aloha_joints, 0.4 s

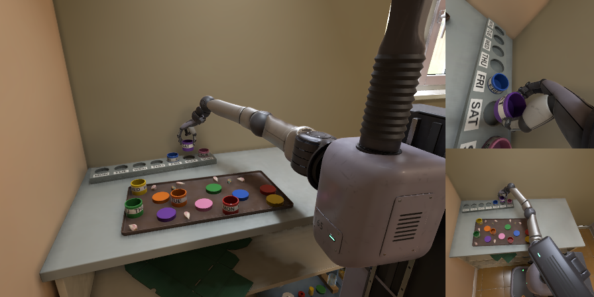R joints 93 89 98 37 -83 -63 -27, 351 -723 99, 0 -1 -100, 88 -47 0, 45, tips 13 9 105, 20 67 105, 5 67 105, -8 35 47. Torso joints 728. Base. Camera 393 345 461, -18 -92 -35, -98 19 0
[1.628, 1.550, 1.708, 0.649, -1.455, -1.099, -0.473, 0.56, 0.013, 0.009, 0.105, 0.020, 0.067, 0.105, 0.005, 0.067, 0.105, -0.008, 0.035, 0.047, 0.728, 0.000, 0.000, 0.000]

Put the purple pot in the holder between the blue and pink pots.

[1.538, 1.565, 1.620, 0.659, -1.289, -0.994, -0.503, 0.37, 0.013, 0.022, 0.104, 0.020, 0.061, 0.105, 0.005, 0.061, 0.104, -0.008, 0.036, 0.047, 0.728, 0.000, 0.000, 0.000]
